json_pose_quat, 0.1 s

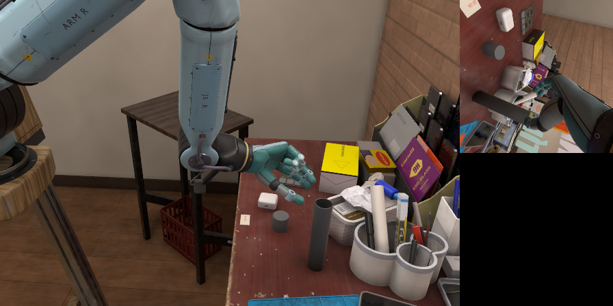R 743 96 170, 82 -31 -47, 33 94 -4, 60, tips 15 10 124, 24 85 126, 7 84 125, -10 41 66, -22 39 59. Camera 654 -585 624, -7 87 -48, 100 8 0
{"arm": {"position": [0.743, 0.096, 0.170], "rotation": [0.502, 0.132, 0.848, -0.104], "gripper": 0.060, "thumb": [0.015, 0.010, 0.124], "index": [0.024, 0.085, 0.126], "middle": [0.007, 0.084, 0.125], "ring": [-0.010, 0.041, 0.066], "little": [-0.022, 0.039, 0.059]}}

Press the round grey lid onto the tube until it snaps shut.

{"arm": {"position": [0.729, 0.121, 0.141], "rotation": [0.442, 0.092, 0.890, -0.071], "gripper": 0.055, "thumb": [0.015, 0.012, 0.124], "middle": [0.007, 0.083, 0.125], "little": [-0.021, 0.039, 0.059]}}
